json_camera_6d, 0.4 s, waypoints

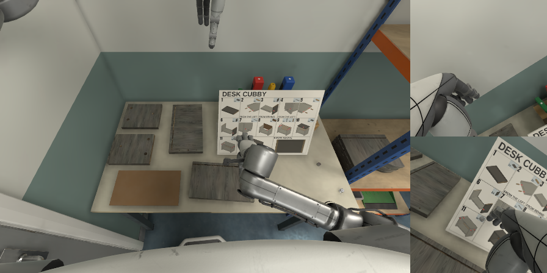R 132 97 739, -7 60 80, 12 -79 60, 104, tips 6 -39 115, 25 142 112, 7 142 112, -12 144 108. L 20 -299 538, 0 56 83, 9 83 -56, 104, tips 9 10 133, 25 -112 135, 7 -113 135, -11 -113 131. Base. Head -5 56. Camera 1587, 0 -56 -83
{"right": {"position": [0.132, 0.097, 0.739], "rotation": [-0.991, -0.135, 0.014, 0.116, -0.790, 0.601], "gripper": 0.104, "thumb": [0.006, -0.039, 0.115], "index": [0.025, 0.142, 0.112], "middle": [0.007, 0.142, 0.112], "ring": [-0.012, 0.144, 0.108]}, "left": {"position": [0.020, -0.299, 0.538], "rotation": [0.996, -0.073, 0.051, 0.089, 0.826, -0.557], "gripper": 0.104, "thumb": [0.009, 0.010, 0.133], "index": [0.025, -0.112, 0.135], "middle": [0.007, -0.113, 0.135], "ring": [-0.011, -0.113, 0.131]}, "base": [0.000, 0.000, 0.000], "head": [-0.089, 0.976]}

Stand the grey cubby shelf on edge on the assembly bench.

{"right": {"position": [0.059, 0.156, 0.765], "rotation": [-0.997, -0.061, 0.041, 0.074, -0.817, 0.573], "gripper": 0.104, "thumb": [0.006, -0.040, 0.114], "index": [0.025, 0.142, 0.112], "middle": [0.007, 0.142, 0.112], "ring": [-0.011, 0.144, 0.108]}, "left": {"position": [0.019, -0.299, 0.537], "rotation": [0.996, -0.074, 0.050, 0.089, 0.826, -0.556], "gripper": 0.104, "thumb": [0.009, 0.010, 0.133], "index": [0.025, -0.112, 0.135], "middle": [0.007, -0.113, 0.135], "ring": [-0.011, -0.113, 0.131]}, "base": [0.000, 0.000, 0.000], "head": [-0.088, 0.976]}
